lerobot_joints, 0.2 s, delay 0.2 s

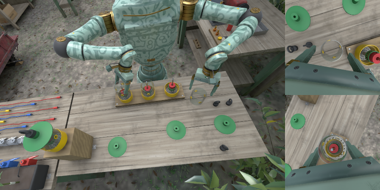R joints 115 36 -107 127 122 -124 8, 433 -201 969, 26 -38 -88, -82 -57 0, 82. L joints 100 59 -95 115 106 -85 -128, 502 246 931, 23 -13 -96, -50 -87 0, 104. Torso joints 278. Base. Camera 870 -33 1581, -51 -7 -86, 8 99 -12
{"right_j1.pos": 114.8, "right_j2.pos": 35.8, "right_j3.pos": -106.7, "right_j4.pos": 127.4, "right_j5.pos": 122.0, "right_j6.pos": -123.5, "right_j7.pos": 8.0, "right_grip.pos": 75, "left_j1.pos": 100.3, "left_j2.pos": 58.9, "left_j3.pos": -95.1, "left_j4.pos": 114.6, "left_j5.pos": 105.8, "left_j6.pos": -85.2, "left_j7.pos": -127.9, "left_grip.pos": 94, "t1.pos": 278.5, "forward.pos": 0.0, "left.pos": 0.0, "turn_left.pos": 0.0}

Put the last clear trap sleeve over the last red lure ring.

{"right_j1.pos": 112.2, "right_j2.pos": 36.2, "right_j3.pos": -106.7, "right_j4.pos": 128.0, "right_j5.pos": 118.5, "right_j6.pos": -123.1, "right_j7.pos": 6.6, "right_grip.pos": 73, "left_j1.pos": 96.5, "left_j2.pos": 58.4, "left_j3.pos": -95.6, "left_j4.pos": 113.5, "left_j5.pos": 101.8, "left_j6.pos": -82.3, "left_j7.pos": -129.1, "left_grip.pos": 94, "t1.pos": 278.4, "forward.pos": 0.3, "left.pos": 0.0, "turn_left.pos": 0.0}
